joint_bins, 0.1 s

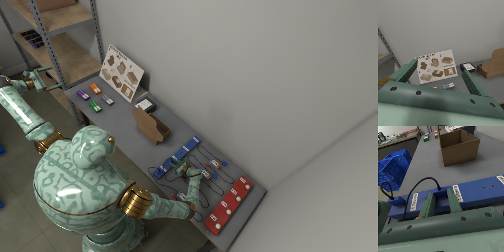R joints 37 42 -54 67 -70 63 -116, 489 -188 49, 18 88 -45, 98 -20 0, 31. L joints -4 125 -62 87 51 91 169, 390 632 404, 95 -29 -7, -29 -86 -41, 110. Torso joints 387. Base. Camera -157 -426 1394, 58 18 -80, 49 -85 17

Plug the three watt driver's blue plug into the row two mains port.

128 128 128 129 128 127 128 102 128 128 127 128 128 129 128 255 128 128 128 128
